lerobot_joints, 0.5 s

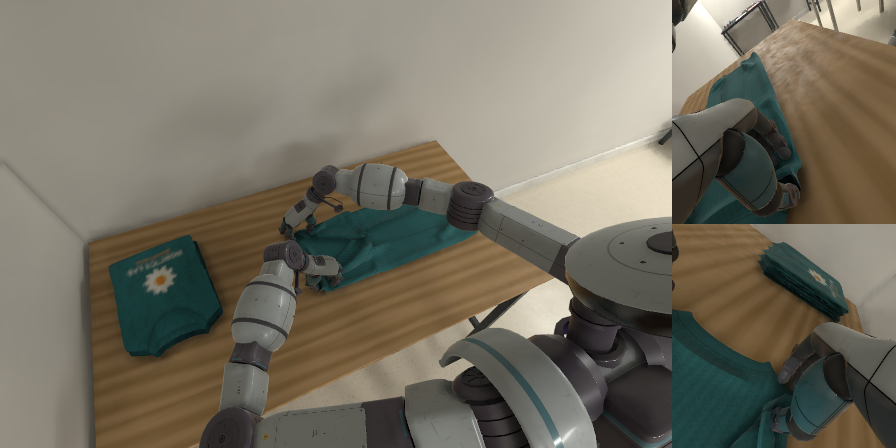R joints 99 -6 -84 45 99 -56 -49, 803 306 27, 1 -1 -100, -1 100 -1, 38, tips 21 29 153, 30 87 155, 6 88 155. L joints 59 64 -43 107 99 -69 -62, 583 300 27, 1 0 -100, -1 100 0, 38, tips 21 -29 153, 30 -87 155, 6 -87 155. Torso joints 448. Base. Camera 99 501 1080, 53 -26 -81, -40 -92 3
{"right_j1.pos": 99.0, "right_j2.pos": -6.0, "right_j3.pos": -83.9, "right_j4.pos": 44.8, "right_j5.pos": 98.9, "right_j6.pos": -56.2, "right_j7.pos": -49.3, "right_grip.pos": 32, "right_thumb_x.pos": 21.5, "right_thumb_y.pos": 28.8, "right_thumb_z.pos": 153.1, "right_index_x.pos": 29.8, "right_index_y.pos": 87.1, "right_index_z.pos": 154.6, "right_middle_x.pos": 5.8, "right_middle_y.pos": 87.6, "right_middle_z.pos": 154.6, "left_j1.pos": 58.6, "left_j2.pos": 64.2, "left_j3.pos": -42.9, "left_j4.pos": 107.3, "left_j5.pos": 99.0, "left_j6.pos": -69.4, "left_j7.pos": -62.1, "left_grip.pos": 32, "left_thumb_x.pos": 21.2, "left_thumb_y.pos": -29.1, "left_thumb_z.pos": 153.3, "left_index_x.pos": 30.0, "left_index_y.pos": -87.2, "left_index_z.pos": 154.7, "left_middle_x.pos": 5.9, "left_middle_y.pos": -87.0, "left_middle_z.pos": 154.5, "t1.pos": 448.0, "forward.pos": 0.0, "left.pos": 0.0, "turn_left.pos": 0.0}

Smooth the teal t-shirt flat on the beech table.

{"right_j1.pos": 98.8, "right_j2.pos": -7.2, "right_j3.pos": -83.7, "right_j4.pos": 43.2, "right_j5.pos": 98.9, "right_j6.pos": -56.3, "right_j7.pos": -49.8, "right_grip.pos": 31, "right_thumb_x.pos": 21.5, "right_thumb_y.pos": 29.4, "right_thumb_z.pos": 153.2, "right_index_x.pos": 29.8, "right_index_y.pos": 86.4, "right_index_z.pos": 154.6, "right_middle_x.pos": 5.8, "right_middle_y.pos": 86.1, "right_middle_z.pos": 154.2, "left_j1.pos": 58.5, "left_j2.pos": 65.1, "left_j3.pos": -43.2, "left_j4.pos": 106.8, "left_j5.pos": 100.0, "left_j6.pos": -69.2, "left_j7.pos": -63.4, "left_grip.pos": 31, "left_thumb_x.pos": 21.1, "left_thumb_y.pos": -29.4, "left_thumb_z.pos": 153.2, "left_index_x.pos": 30.0, "left_index_y.pos": -86.2, "left_index_z.pos": 154.6, "left_middle_x.pos": 5.9, "left_middle_y.pos": -86.9, "left_middle_z.pos": 154.4, "t1.pos": 449.0, "forward.pos": 0.0, "left.pos": -0.2, "turn_left.pos": 0.0}
